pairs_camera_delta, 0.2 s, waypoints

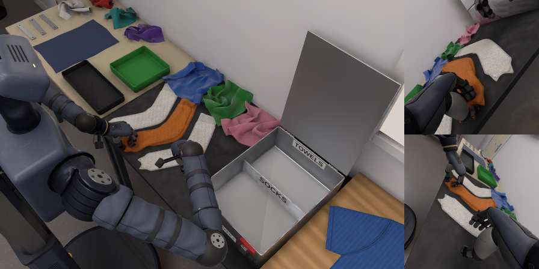R -80 103 1385, 2 61 79, -37 -73 57, 53, tips 15 13 124, 21 81 125, 4 81 125, -12 81 122, -27 82 109. L -300 43 1545, 11 58 81, -92 36 -14, 18, tips 15 -28 124, 21 -61 125, 4 -60 125, -12 -58 122, -28 -61 109. Base. Camera 2062, -1 -61 -79

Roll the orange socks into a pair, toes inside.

R: position x=+0 y=+0 z=+0 grip=-1 thumb thumb_x=+0 thumb_y=+0 thumb_z=+0 index index_x=+0 index_y=+0 index_z=+0 middle middle_x=+0 middle_y=-1 middle_z=+0 ring ring_x=+0 ring_y=+0 ring_z=-1 little little_x=+0 little_y=-1 little_z=+0 | L: position x=+3 y=-1 z=+3 rotation rx=+0.1 ry=+0.0 rz=-0.1 grip=-8 thumb thumb_x=+0 thumb_y=-5 thumb_z=+0 index index_x=+0 index_y=+4 index_z=+0 middle middle_x=+0 middle_y=+4 middle_z=+0 ring ring_x=+0 ring_y=+6 ring_z=+0 little little_x=+0 little_y=+6 little_z=+0 | base forward=+0 left=+0 turn_left=+0.0
